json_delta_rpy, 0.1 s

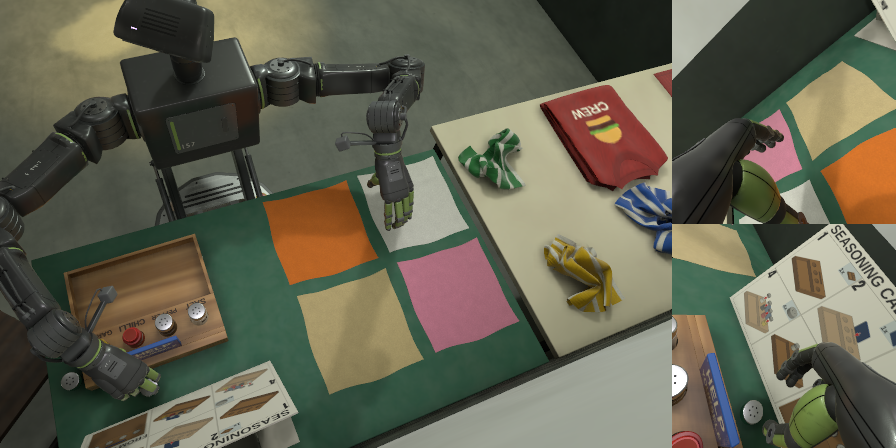R 596 -285 126, -1 -1 -100, 76 64 -1, 49, tips 15 15 124, 24 79 126, 6 78 126, -9 40 66, -21 39 60. L 430 329 205, 0 0 -100, -100 0 0, 96, tips 15 12 123, 21 -106 124, 4 -106 125, -13 -107 122, -28 -104 102. Base. Camera 862 -83 1216, -37 26 -89, 37 92 11

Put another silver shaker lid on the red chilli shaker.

{"right": {"position": {"x": 1.9, "y": -2.1, "z": -3.9}, "rotation": {"roll": 0.0, "pitch": 0.1, "yaw": 3.3}}}
